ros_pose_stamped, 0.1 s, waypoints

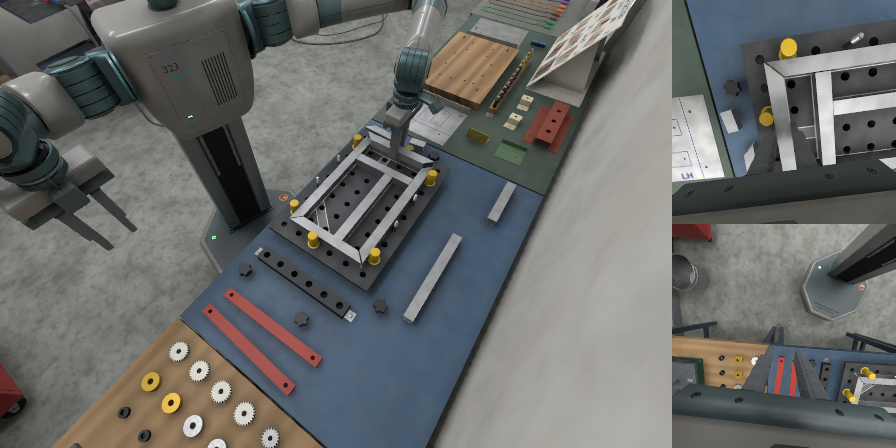R 426 -314 257, 0 0 -100, -24 97 0, 38. L 464 383 75, 0 0 -100, 31 -95 0, 25. Base. Camera 913 -157 755, -44 30 -85, 60 80 -2
right_pose: {position: {x: 0.4255, y: -0.3144, z: 0.2565}, orientation: {x: -0.122, y: 0.993, z: 0.002, w: 0.000}}
right_gripper: {position: 0.0379}
left_pose: {position: {x: 0.4637, y: 0.3826, z: 0.0754}, orientation: {x: -0.988, y: -0.155, z: 0.000, w: 0.000}}
left_gripper: {position: 0.0246}
base: {forward: 0.0000, left: 0.0000, turn_left: 0.000}

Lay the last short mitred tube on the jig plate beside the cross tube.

right_pose: {position: {x: 0.4249, y: -0.3144, z: 0.2570}, orientation: {x: -0.122, y: 0.993, z: 0.003, w: 0.001}}
left_pose: {position: {x: 0.4634, y: 0.3828, z: 0.0695}, orientation: {x: -0.988, y: -0.155, z: -0.001, w: 0.000}}
left_gripper: {position: 0.0126}
base: {forward: 0.0006, left: -0.0005, turn_left: 0.000}
